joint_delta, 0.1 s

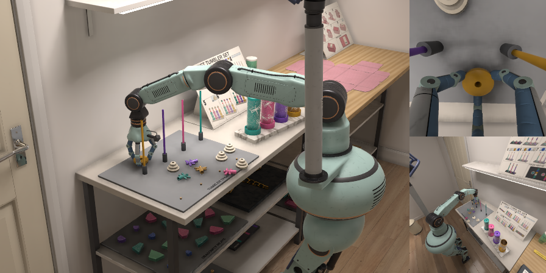R joints -19 72 40 -2 63 -42, 648 231 33, 0 0 -100, 47 88 0, 51, tips 0 -33 146, 29 17 146, -28 17 146. Torso joints 312. Base. Camera -680 1596 1057, 53 -72 -44, -80 -59 0

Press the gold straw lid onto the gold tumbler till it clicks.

R513475501509521543485t500524491i469482485m530483484
